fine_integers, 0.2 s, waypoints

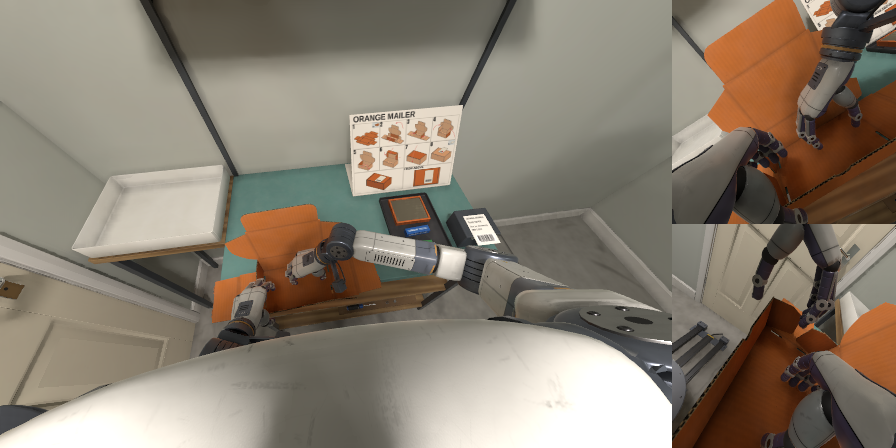R 362 39 885, 0 -1 -100, 3 100 -1, 68, tips 15 5 124, 21 88 126, 4 88 125, -12 89 122, -28 90 109. L 287 142 941, 16 -14 -98, -99 -2 -16, 67, tips 15 -6 125, 21 -88 125, 4 -88 125, -12 -89 121, -27 -89 109. Base. Head -9 57. Camera 118 -10 1567, 53 -8 -84, -15 -99 0
36234,3880,88452,-521,-31407,169,6769,1486,545,12434,2063,8791,12575,424,8838,12538,-1245,8896,12165,-2770,9001,10865,28746,14209,94113,-22073,21930,-3367,6700,1504,-604,12456,2129,-8800,12530,394,-8808,12522,-1243,-8855,12127,-2698,-8893,10898,0,0,0,-1507,10008

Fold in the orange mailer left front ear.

35762,3548,90252,-2566,-31213,150,8368,1507,-323,12413,2078,9594,12542,430,9643,12507,-1242,9672,12146,-2765,9751,10615,27944,17004,95055,-20803,21631,-4442,7443,1504,-104,12455,2129,-9200,12530,394,-9208,12522,-1243,-9255,12127,-2798,-9393,10698,-1,-9,0,-1497,10004
